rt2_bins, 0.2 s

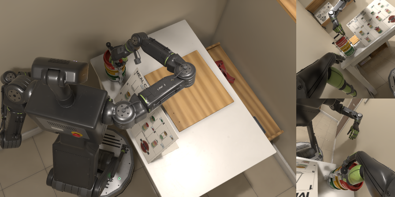R 393 -84 226, 0 1 -100, -35 94 1, 18, tips 14 30 124, 24 63 126, 6 64 126, -10 42 56, -22 42 51. L 233 252 144, 21 -31 -93, -55 75 -37, 96, tips 15 12 123, 21 -106 124, 4 -106 125, -13 -107 122, -28 -104 102. Base. Camera -356 -372 1650, 39 6 -92, 24 -97 4

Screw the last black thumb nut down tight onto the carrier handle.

0 128 128 128 128 129 127 212 126 116 131 129 135 130 128 134 130 128 128 128 128 128 128 128 128 128 128 128 128 0 128 128 128 128 128 128 128 128 128 128 128 128 128 128 128 128 128 128
